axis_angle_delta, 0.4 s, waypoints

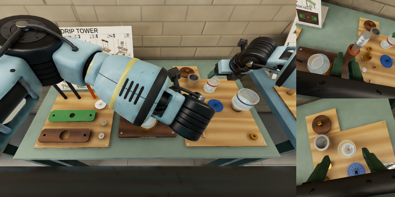R 606 -321 134, 44 1 -90, 0 -100 -1, 76. L 447 -81 190, 71 0 -70, 0 -100 0, 14. Base. Head 0 55. Camera 179 0 569, 57 0 -82, 0 -100 0

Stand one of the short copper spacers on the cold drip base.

right position: 0.0 0.0 0.0; rotation: -0.36 -0.93 0.02 0.1
left position: -0.1 0.0 -9.5; rotation: -0.65 -0.13 -0.75 0.1; gripper: 0.0
base: 0.0 0.0 0.0
